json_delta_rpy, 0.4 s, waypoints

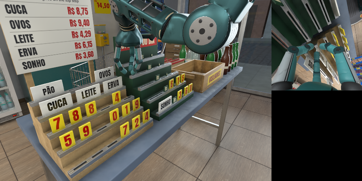R 519 -73 193, 6 -1 -100, -45 89 -4, 21, tips 0 -19 153, 16 9 153, -16 9 153. Camera 113 376 354, 60 -71 -38, -77 -63 -3

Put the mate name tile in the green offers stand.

{"arm": {"position": {"x": 28.0, "y": 65.8, "z": 0.3}, "rotation": {"roll": 0.6, "pitch": -0.3, "yaw": 0.0}, "thumb": {"thumb_x": 0.0, "thumb_y": -0.7, "thumb_z": 0.4}, "index": {"index_x": -0.1, "index_y": 0.4, "index_z": 0.1}, "middle": {"middle_x": -0.7, "middle_y": 0.2, "middle_z": 0.1}}}
